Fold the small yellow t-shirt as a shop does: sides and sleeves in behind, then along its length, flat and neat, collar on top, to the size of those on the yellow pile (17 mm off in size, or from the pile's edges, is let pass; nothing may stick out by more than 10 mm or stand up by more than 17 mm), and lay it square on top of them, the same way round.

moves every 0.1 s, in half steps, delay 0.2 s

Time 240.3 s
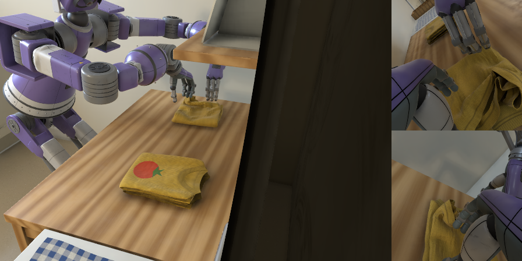C530 R489627537501600501561499580050t515514624i521579625m504579625r487580622e436583451 L523632562500600500522500598080t515501625i521406625m504406625r488405622e476582633

R480482443501528502500e464482461 L508494533
R480484443499528503500 L505496530
R481486447498528501500 L507498527
R482486449498528501500 L505498523
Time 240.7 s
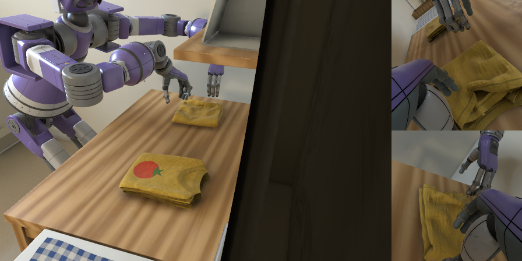C530 R485623524501600501577499564050t515514624i521579625m504579625r487580622e428580441 L524631569500600500522500598080t515501625i521406625m504406625r488405622e474580636

R484486450500526500500 L504500520
R486486450500526500500 L504500520
R485486448501528502500 L504500518
R487486445499530503500e465484476 L504500518500498500500
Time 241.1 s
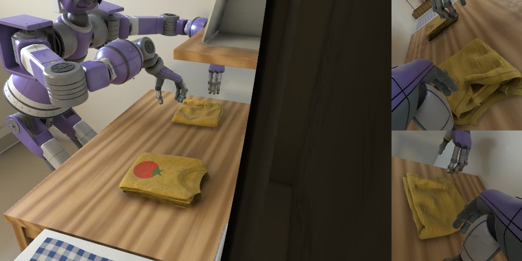C530 R481620512501600500588499547050t515514624i521579625m504579625r487580622e420578435 L525631574500600500522500598080t515501625i521406625m504406625r488405622e473580637

R487486441498532501500e463484476 L504500518500496500500
R487486439500532500500e462488481 L504500518
R489488439500532500500e462494481 L504500518502498499500
R489486439500532500500e463490483 L504500518502496499500
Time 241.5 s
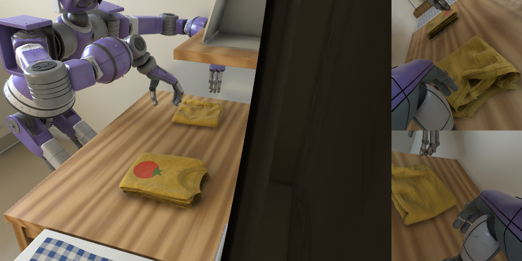C530 R478617500500600500597500525050t515514624i521579625m504579625r487580622e412576430 L526631578500600500520500598080t515501625i521406625m504406625r488405622e472580639

R489488440500532500500 L503500516500496500500
R490488442498530501500 L503498516500496500500
R491490444498530501500 L502500514500496500500
R492490448500528500500 L504500513500496500500
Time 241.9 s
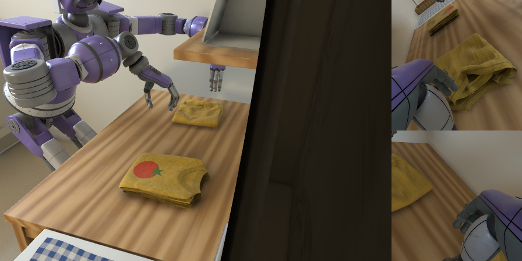C530 R476614487501600500600499501050t515514624i521579625m504579625r487580622e404574426 L527631582500600500518500598080t515501625i521406625m504406625r488405622e471580640

R494490454500524500500 L504500511500496500500
R495492458499522503500 L502500512
R495494464499520503500 L501502510500498500500
R495494472500516500500 L502502506500498500500
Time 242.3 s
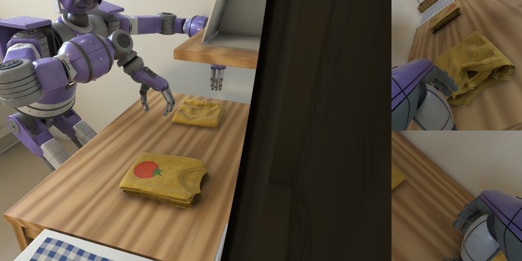C530 R474612476500600500598500481050t515514624i521579625m504579625r487580622e399573424 L527631585500600500515500599080t515501625i521406625m504406625r488405622e470580641

R498496480499510498500 L501500504500498500500
R498498488500506500500
hold
L500500500
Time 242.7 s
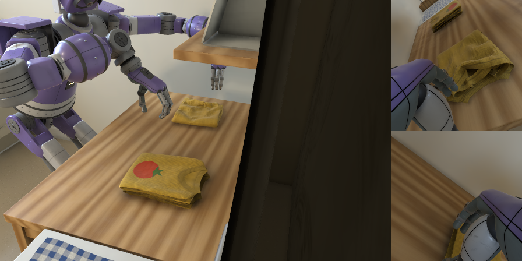C530 R473611470500600500596500471050t515514624i521579625m504579625r487580622e397573423 L528631586500600500513500599080t515501625i521406625m504406625r488405622e469580642

hold
R500500500
hold
B500497500
B499492500
B499486500
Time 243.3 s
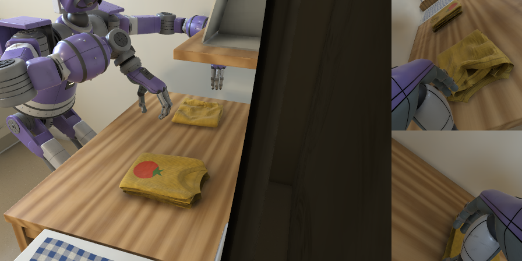C530 R473611470500600500595500470050t515514624i521579625m504579625r487580622e397573423 L528631586500600500513500599080t515501625i521406625m504406625r488405622e469580641

B499480500
B499475500
B499471500
R499500498 B499468500
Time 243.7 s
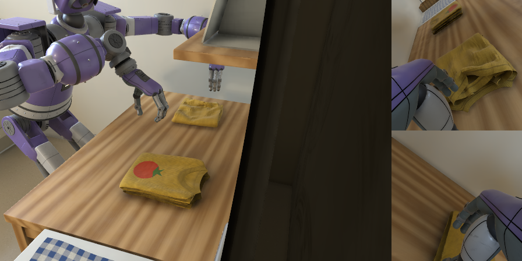C530 R470611463500600500595500470050t515514624i521579625m504579625r487580622e393573416 L524631579500600500513500599080t515501625i521406625m504406625r488405622e465580634

B498466500
B498464500
B498464500
B498465500
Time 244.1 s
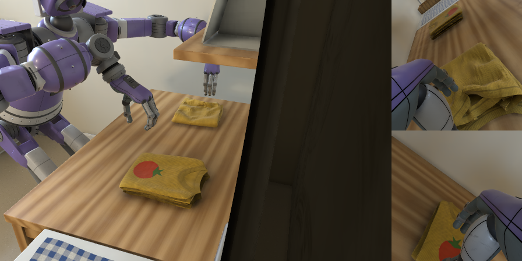C530 R463611449500600500595500470050t515514624i521579625m504579625r487580622e387573403 L517631566500600500513500599080t515501625i521406625m504406625r488405622e459580621

B499467500
B499469500
B499473500
B499478500
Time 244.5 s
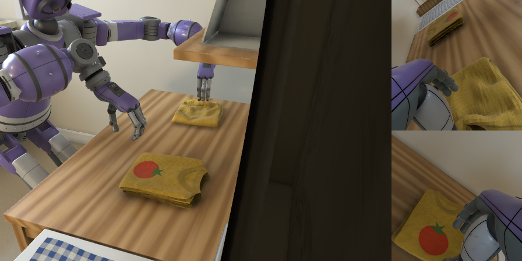C530 R457611436500600500595500470050t515514624i521579625m504579625r487580622e380573389 L511631552500600500513500599080t515501625i521406625m504406625r488405622e453580608

B499482500
B499488500
B500494500
hold
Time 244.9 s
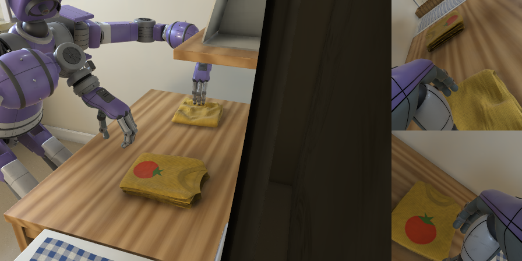C530 R453611428500600500596500470050t515514624i521579625m504579625r487580622e377573382 L507631545500600500513500599080t515501625i521406625m504406625r488405622e449580600

hold
hold
hold
hold
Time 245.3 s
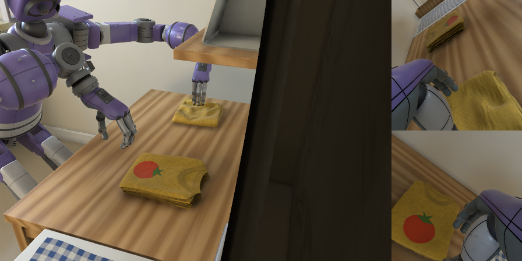C530 R453611429500600500596500470050t515514624i521579625m504579625r487580622e377573382 L508631545500600500513500599080t515501625i521406625m504406625r488405622e449580600

hold
L502500499t500498500i500503500m500503500r500502500
L503502497502500499500t500492500i500509500m500508500r500507500
L504504494504502499500t500489500i500513500m500512500r500511500
L504504492504504499500t500489500i500513500m500512500r500511500
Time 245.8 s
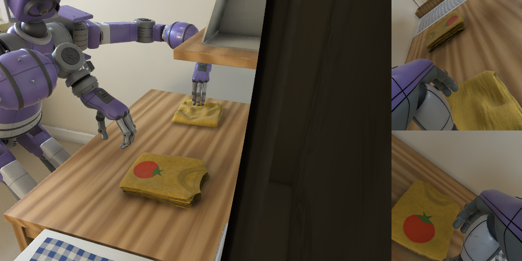C530 R453611428500600500595500470050t515514624i521579625m504579625r487580622e377573382 L508631544500600501513499599075t515499625i521409625m504409625r488407622e450580600

L506506492506504500500t500489500i500512500m500512500r500511500
L508508491506502500500t500490500i500511500m500512500r500512500
L510508491506502498500t500490500i500505500m500505500r500507500
L510508491506504498500t500497500i500501500r500506500
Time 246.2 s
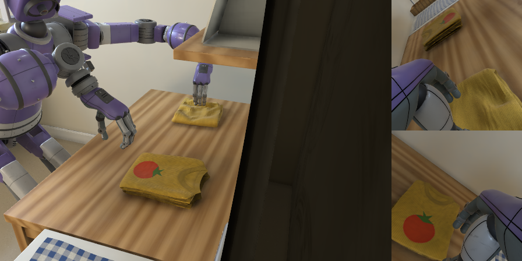C530 R453611428500600500595500470050t515514624i521579625m504579625r487580622e377573382 L509632543500600505516495599046t515485625i521425625m504424625r488422622e452580597

L508510491506504498500t500493499i500506499m500503499
L506510492506502498500t500499500i500502500m500503500
L504510494504502499500t500495499i500502500m500502500
L503510497502502499500t501485497i500507499m500504499
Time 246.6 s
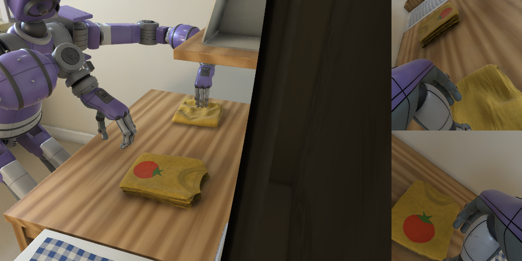C530 R453611428500600500595500470050t515514624i521579625m504579625r487580622e377573382 L511634541502600509518491598034t515478624i521430625m504428625r488428622e454581594

L502514499t500499500i500499500m499500500
L500516500t500503501m500499500
L500518500m500498501
L500520500
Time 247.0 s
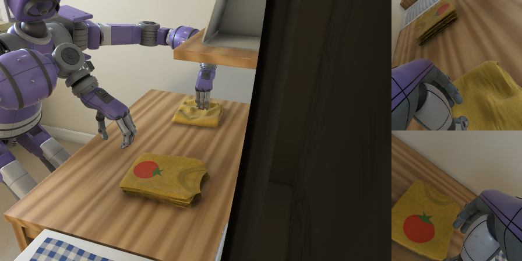C530 R453611428500600500596500470050t515514624i521579625m504579625r487580622e377573382 L511637541502600510519490598029t515474624i521431625m504429625r488428622e455582593

L501524502
L501524502
L501520502
L500518500
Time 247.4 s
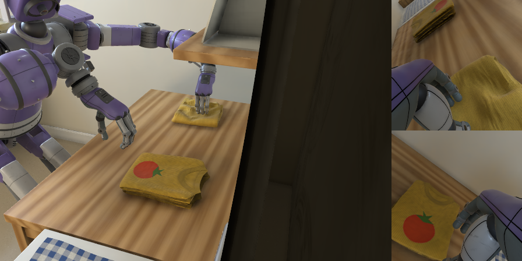C530 R453611428500600500596500470050t515514624i521579625m504579625r487580622e377573382 L512642541502600510519490598033t515477625i521429625m504428626r488428622e455583593

L500514500
L500508500
hold
L500502500
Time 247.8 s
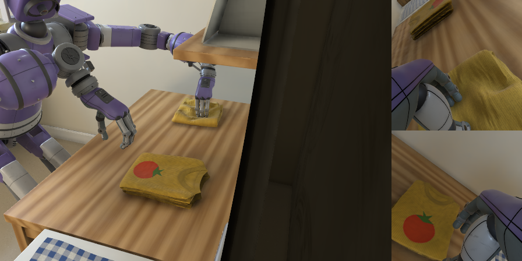C530 R453611428500600500595500470050t515514624i521579625m504579625r487580622e377573382 L512645541502600510519490598033t515477625i521429625m504428625r488428622e455585593

hold
Lr500500499
Lt500502500i501498501m500499500r500499499
L501502502t500508500i501491501m500492500r500492499
L502502506t500513500i501484500m500484499r500487500
L501502508498500501500t500517500i500477499m500477499r500484501
L501502508t500518500i500472497m500473498r500484500
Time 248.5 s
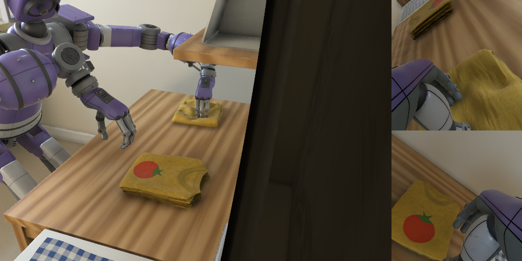C530 R453611428500600500595500470050t515514624i521579625m504579625r487580622e377573382 L512645542502600510519490598046t515483625i522423626m504422625r488422621e455585593

L502502506498500501500t500519500i500472496m501471497r500484500
L502502506498500501500t500519498i500473492m501471495r500478499
L502502506m501478496r500480498
L502500508498500501500i499495497m500487497r500484497
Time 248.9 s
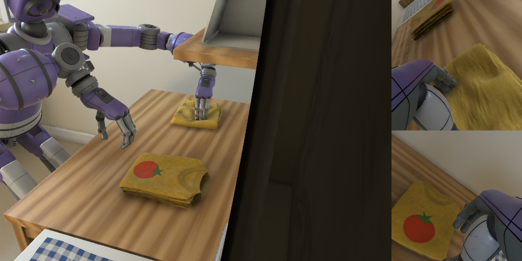C530 R453611428500600500595500470050t515514624i521579625m504579625r487580622e377573382 L512645543502600508519492598096t515506625i522388622m505389622r488400622e454585593

L502500506i500507503m499501501
L502500506i500509504m499513505r500497499
L501500508t500499500i500507503m499515505r500504502
L501500508t500499500m500512504r500508502
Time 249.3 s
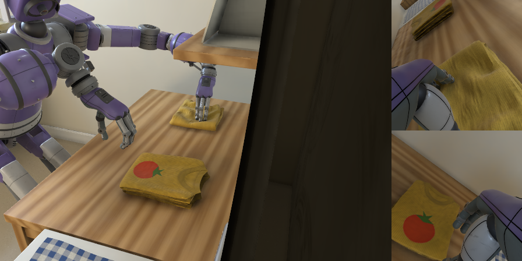C530 R453611428500600500595500470050t515514624i521579625m504579625r487580622e377573382 L512645544501600506519493598096t515513623i521392623m504381622r488384619e454585594

L501502508498500501500m500508502r500508502
L502502508m500507501
L502502508
L502500506i501499500m500505501
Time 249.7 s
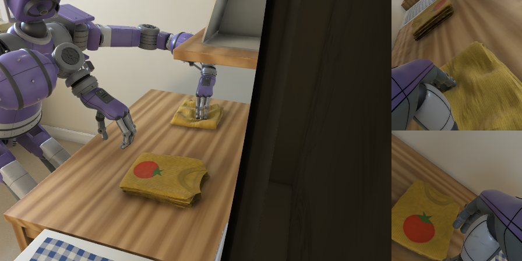C530 R453611428500600500595500470050t515514624i521579625m504579625r487580622e377573382 L513645546501600505519495598096t515512623i521395624m504393625r488392621e454585594

L500500506
L501502508
L502502508498500501500
L502502508m500502500
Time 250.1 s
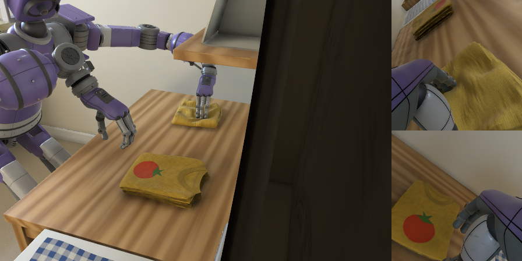C530 R453611428500600500595500470050t515514624i521579625m504579625r487580622e377573382 L513645547501600505519495598096t515512623i521394624m504395626r488393621e453585594

L502502506
L500500506m500501500
L500500506i499500500
L502502506
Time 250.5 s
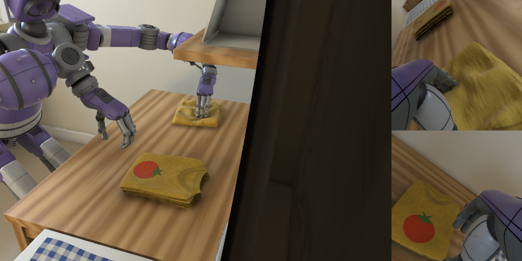C530 R453611428500600500595500470050t515514624i521579625m504579625r487580622e377573382 L513645549501600504519496598096t515512623i522394624m504395625r488393621e453585595

L502502506
L501500504m500501500
L501502504498500501500m501500500
L501504502494500502500
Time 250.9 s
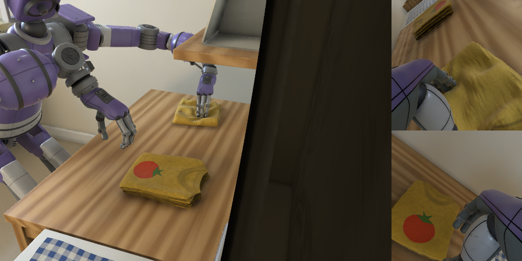C530 R453611428500600500595500470050t515514624i521579625m504579625r487580622e377573382 L513645550501600504519496598096t515512623i521394624m504395625r488393621e453585595

L501504502494500502500
L501504502494500502500m500500501
L501504502494500502500
L500504500494500500500
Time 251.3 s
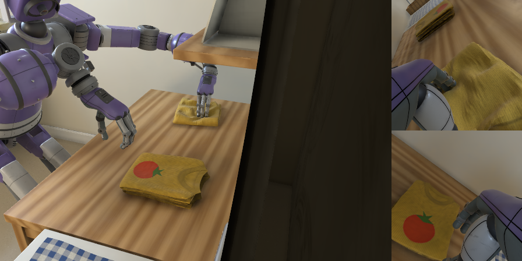C530 R453611428500600500595500470050t515514624i521579625m504579625r487580622e377573382 L513646550500600500519500598096t515512623i521394624m505394625r488393621e453586595

Lm499501500
L500502500498500501500
hold
Lm500500499
